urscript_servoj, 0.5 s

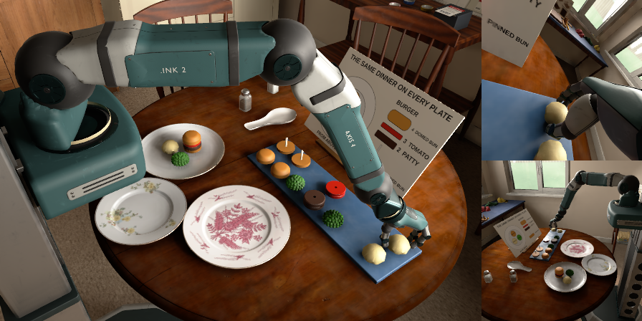R joints 32 80 71 -9 0, 627 -331 29, 0 0 -100, 85 -52 0, 47, tips 16 15 124, 24 77 125, 7 77 125. Torso joints 778. Base. Camera -37 -616 817, 44 62 -65, 82 -58 0
servoj([0.5516, 1.4032, 1.2433, -0.1512, 0.0013])
rq_move(130)
set_thumb([0.016, 0.015, 0.124])
set_index([0.024, 0.077, 0.125])
set_middle([0.007, 0.077, 0.125])
set_torso([0.778])
set_base([0.000, 0.000, 0.0000])

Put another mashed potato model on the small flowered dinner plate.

servoj([0.5019, 1.2318, 1.5287, -0.2688, -0.0002])
rq_move(170)
set_thumb([0.016, 0.029, 0.122])
set_index([0.023, 0.070, 0.124])
set_middle([0.007, 0.069, 0.123])
set_base([0.000, 0.000, 0.0001])
